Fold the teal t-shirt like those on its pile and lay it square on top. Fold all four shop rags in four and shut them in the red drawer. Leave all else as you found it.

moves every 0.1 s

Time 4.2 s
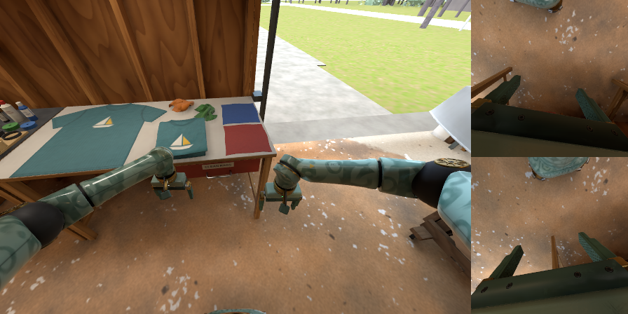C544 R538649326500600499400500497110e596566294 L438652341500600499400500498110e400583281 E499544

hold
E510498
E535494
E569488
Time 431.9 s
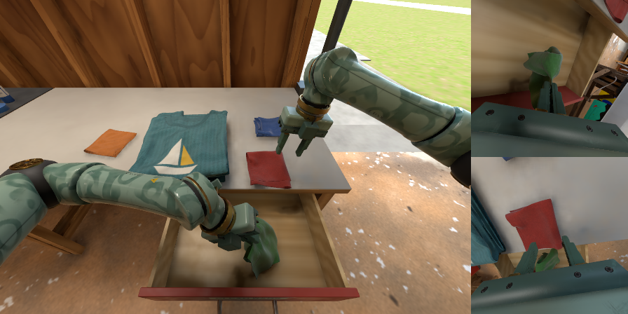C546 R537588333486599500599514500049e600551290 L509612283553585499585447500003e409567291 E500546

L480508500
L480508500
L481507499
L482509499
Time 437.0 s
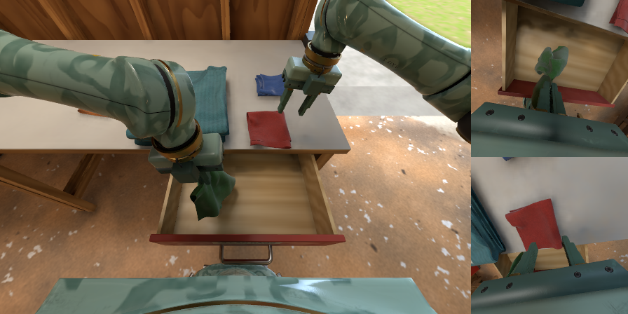C557 R537584335486599500599514500049e600546292 L481586287509600501600491500003e405528295 E500557

L493473501500500505500
L493473501500500505500
L493472501500500505500
L493473501500500504500
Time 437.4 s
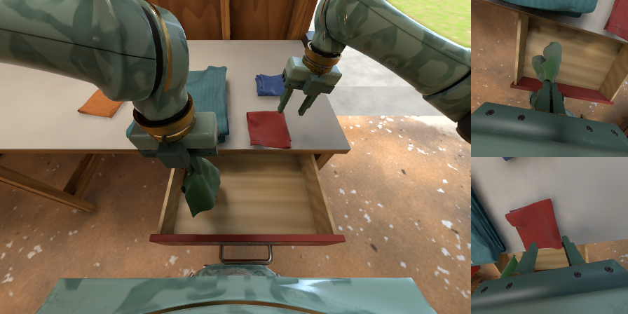C557 R537584335486599500599514500049e600546292 L479574287503600501600497500003e405517293 E500557

L494475500499500504500
L496484500
L498493500
hold
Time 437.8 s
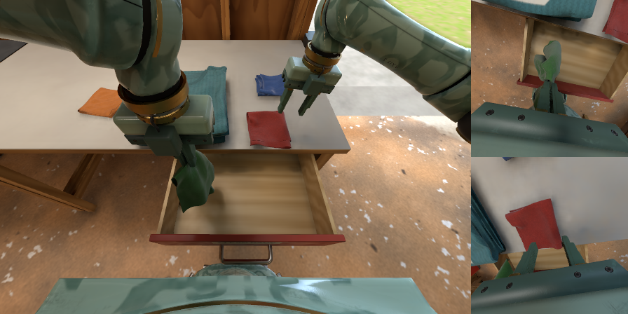C557 R537584335486599500599514500049e600546292 L477569287500600500600500500003e405511291 E500557

hold
hold
hold
hold
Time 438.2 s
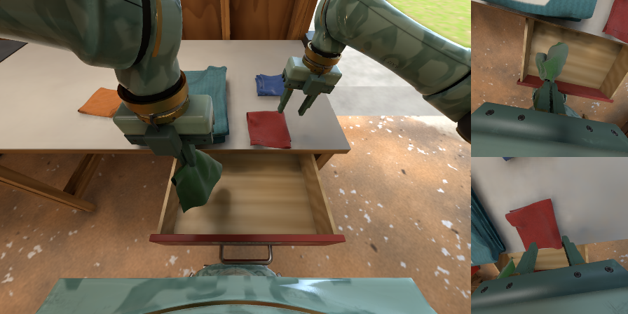C557 R537584335486599500599514500049e600546292 L477569287500600500600500500003e405511291 E500557

hold
hold
hold
hold
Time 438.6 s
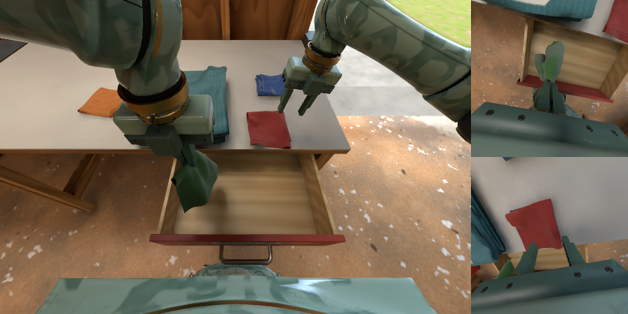C557 R537584335486599500599514500049e600546292 L477569287500600500600500500003e405511291 E500557

hold
hold
hold
hold
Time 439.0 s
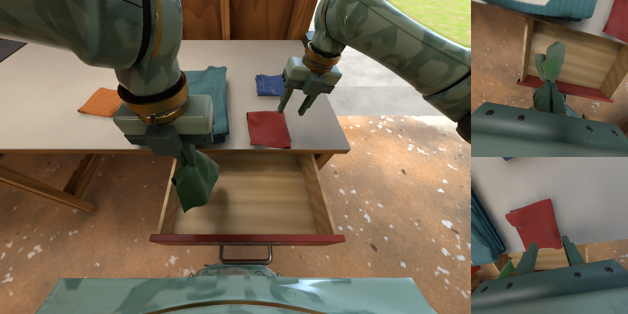C557 R537584335486599500599514500049e600546292 L477569287500600500600500500003e405511291 E500557

R500498499 L500498499
R500491499501500500500e500489498 L500492499501500500500e501496499
R500482499e499478495 L500483498e501487495
R500474498e498471493 L500476497e501479492
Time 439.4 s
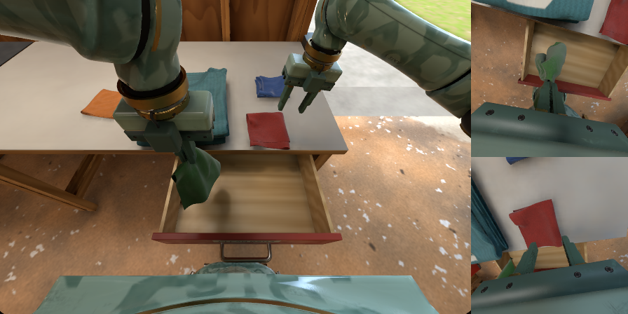C557 R537583337486599501599514500049e600546293 L477568289500600500600500500003e405513292 E500557

R500473498e496471494 L500474498e501477491
R500475499e496473494 L500474500e500478492
R500480500e495476494 L500479501e501481493
R500487500e495483495 L500486501e501486495
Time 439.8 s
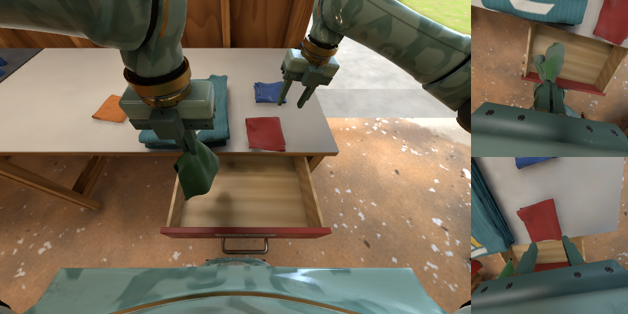C557 R537583341486599500599514500049e598544295 L477568294500600500600500500003e405513293 E500557

R500496500 Le501496499
R500501501500500500500
R500501501
L500499500
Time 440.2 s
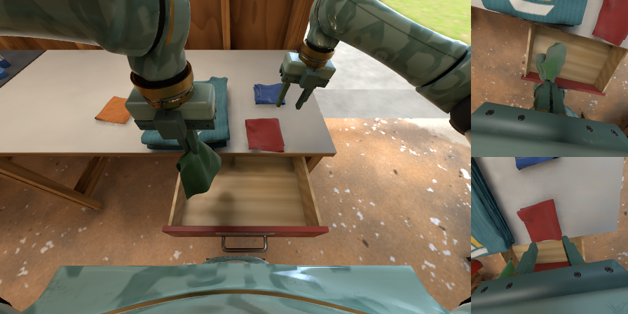C557 R537585342486599500599514500049e597545295 L477570295500600500600500500003e405514293 E500557

hold
hold
L496491506502498500500
L493482513504495500500
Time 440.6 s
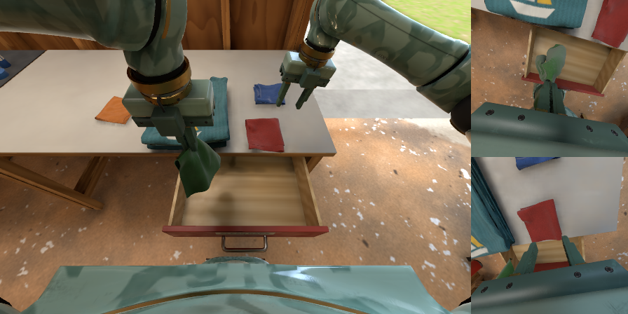C557 R537585343486599500599514500049e597545295 L476568297500600502600499502003e404514293 E500557

L491477516505494500500
L491478516505494500500
L491478516505494500500
L492478516505493500500
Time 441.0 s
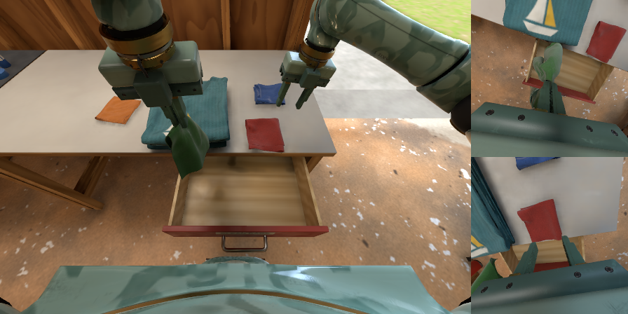C557 R537585343486599500599514500049e597545295 L473559303500600509599499510003e401509289 E500557

L491478517505493500500
R501498498500501500500 L492480517504494500500
R509496494500505499500 L493486523504494500500
R517493489501509498500 L495492530504493499500
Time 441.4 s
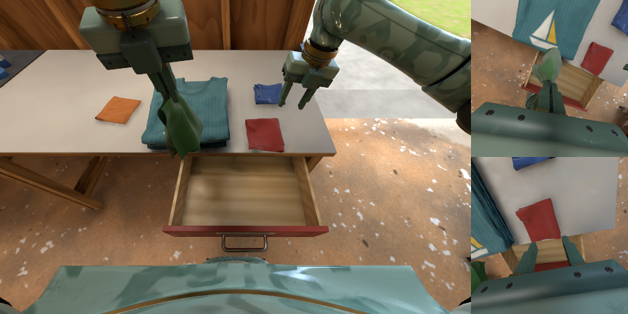C557 R538584342487599501599513497049e599544295 L470552311500599514598498518003e400505287 E500557

R522492487501512497500 L497495533503492498500
R523491486501512497500 L497495533503492498500
R523491486501512497500 L496496534503492499500
R523491486501512498500 L496496533503492499500
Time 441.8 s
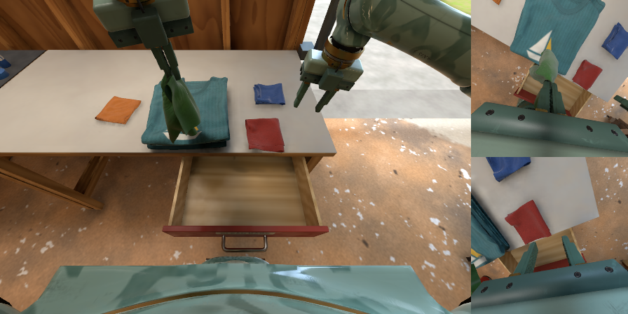C557 R549580335492600505597509478049e607540289 L468550327500598518595494531003e402507289 E500557

R522491486500512498500 L497496533504492499500
R522491486500512497500 L497495533504492498500
R522491487501512497500 L497496533503492498500
R523492486501512497500 L496496534503492498500
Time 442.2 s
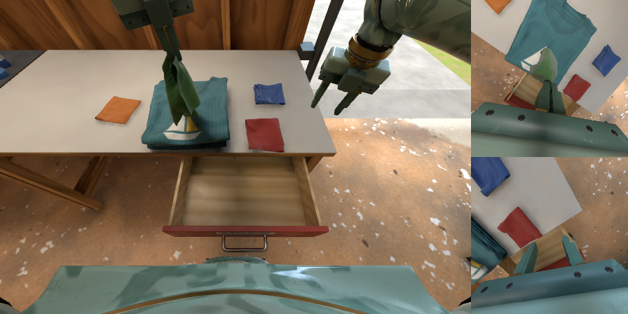C557 R558577330496600508592507461049e615536283 L466548341500598522591491541003e405508291 E500557

R523491486501512497500 L497496534504492499500
R521491487500511498500 L497495531504493499500
R513495491500507499500 L498497519503496499500
R505498496 L499498507
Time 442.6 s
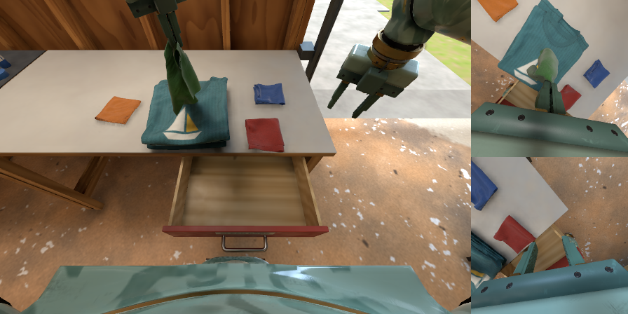C557 R565574326500600509586505450049e620533276 L465547351500597526587488548003e409510294 E500557

hold
hold
hold
hold
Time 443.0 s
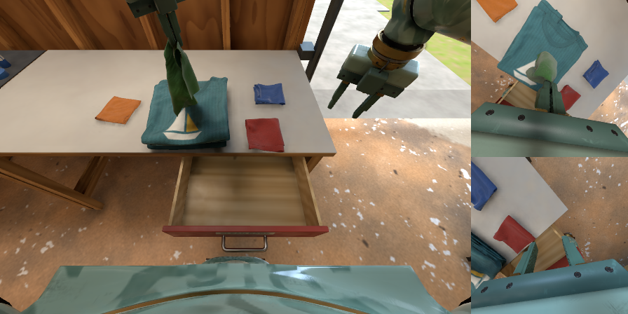C557 R565574326500600509587505450049e620533276 L465547351500597526587487548003e409510294 E500557

hold
L501499499
hold
hold
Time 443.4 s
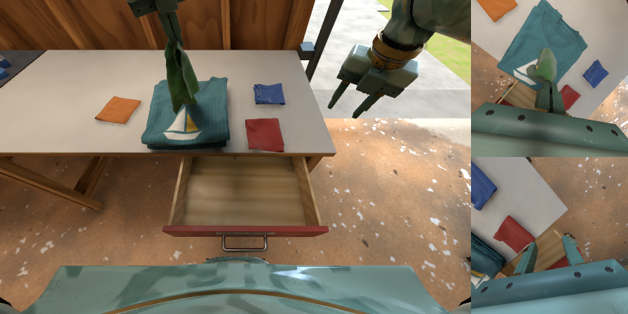C557 R565574326500600509587505450049e620533276 L465547351500597526587487548003e409510294 E500557

hold
hold
B500501500
B501506500
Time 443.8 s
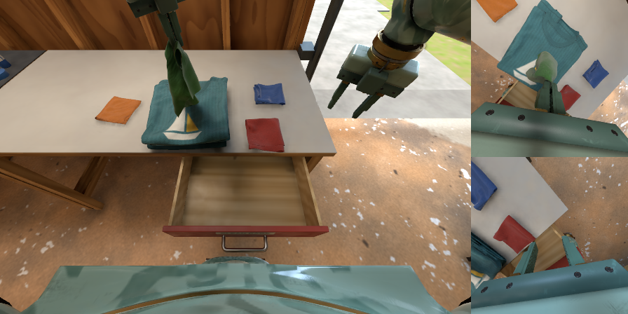C557 R565574326500600509587505450049e620533276 L465547351500597526587487548003e409510294 E500557

B502512500
B503519500
B504526500
B505532500
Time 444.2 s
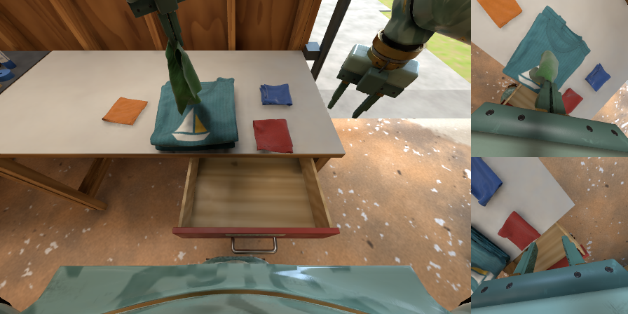C557 R565574326500600509587505450049e621533276 L465547351500597526587488548003e411510294 E500557

B506537500
B507543500
B508549499
B509554500
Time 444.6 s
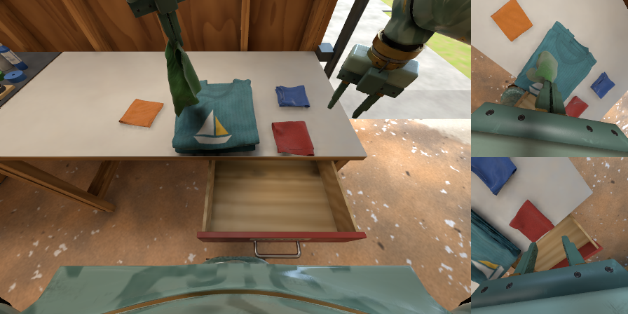C557 R565574326500600509587505450049e620533276 L465547351500597526587488548003e409510294 E500557

B510559500
B511562500
B511565499
B511569500
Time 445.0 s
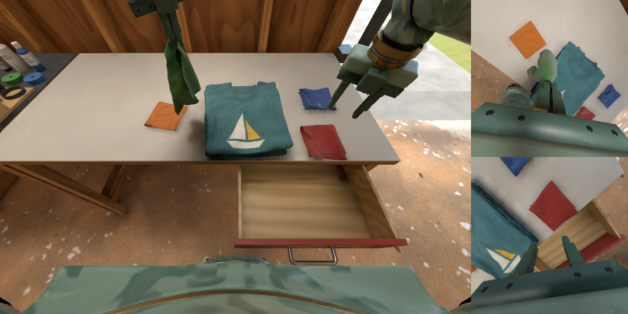C557 R565574326500600509587505450049e620533276 L465547351500597526587487548003e409510294 E500557

B511572500
B512574500
B512574500
B513575500
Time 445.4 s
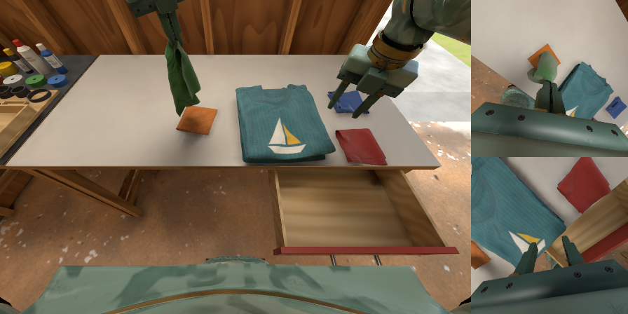C557 R565574326500600509587505450049e624533276 L465547351500597526587487548003e413510293 E500557

B512575499
B512576499
B512574500
L500499499 B512573500
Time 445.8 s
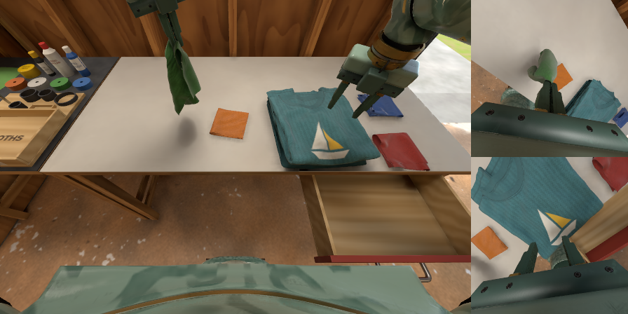C557 R565574326500600509587505450049e624533276 L465547351500597526587487548003e413510294 E500557

B512570500
B511567500
B511565500
B510561500
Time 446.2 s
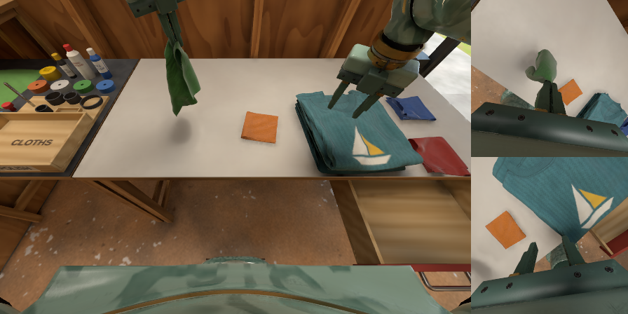C557 R565574326500600509587505450049e623533276 L465547351500597526587487548003e413510293 E500557

B509556500
B508551500
B508546499
B507540499
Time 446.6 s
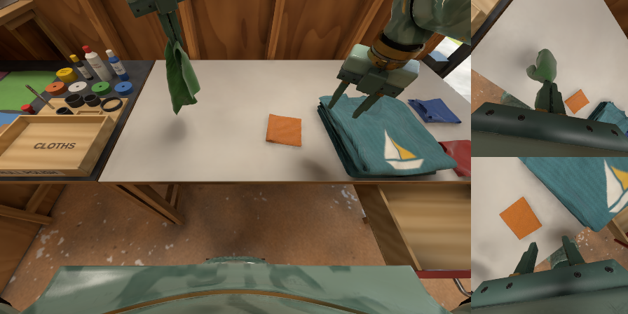C557 R565574326500600509587504450049e622533276 L465547351500597526587487548003e412510294 E500557

B506535500
B504529500
B503522500
B502516500
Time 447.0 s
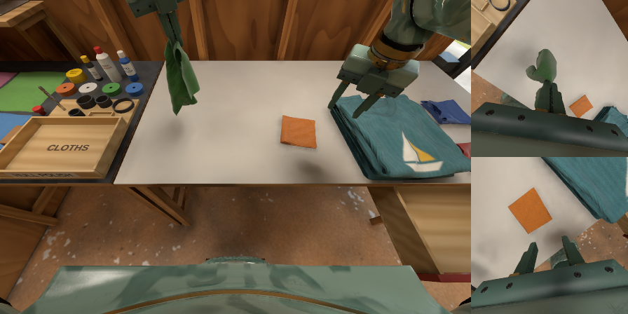C557 R565574326500600509587504450049e621533276 L465547351500597526587487548003e411510294 E500557

B502509500
hold
hold
hold
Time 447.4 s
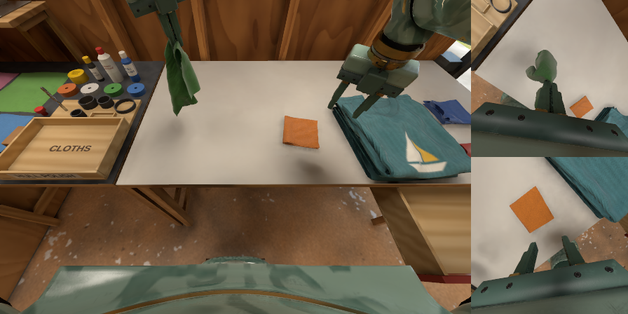C557 R565574326500600509587505450049e620533276 L465547351500597526587487548003e409510294 E500557

hold
hold
hold
hold
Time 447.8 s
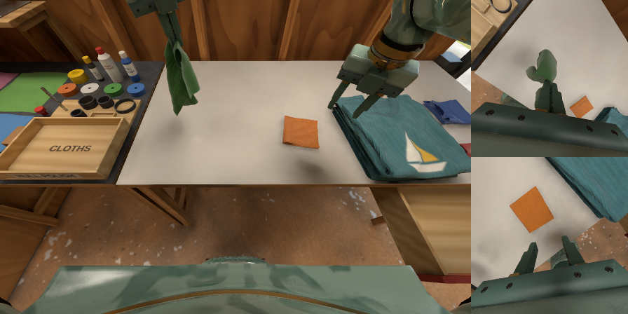C557 R565574326500600509587505450049e620533276 L465547351500597526587487548003e409510294 E500557

hold
E500488
E500465
E500441
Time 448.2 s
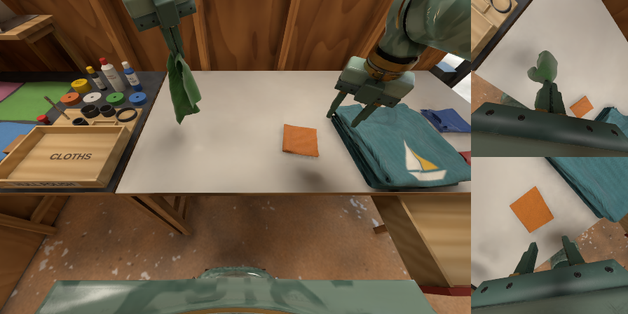C553 R565576325500600509587505450049e620535275 L465548350500597526587487548003e409511293 E500553

E500431
E500445
hold
hold
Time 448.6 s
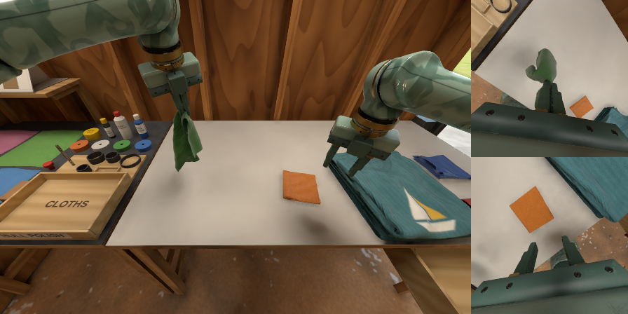C541 R565581323500600509587505450049e620540273 L465553348500597526587487548003e409516291 E500541

hold
hold
hold
hold
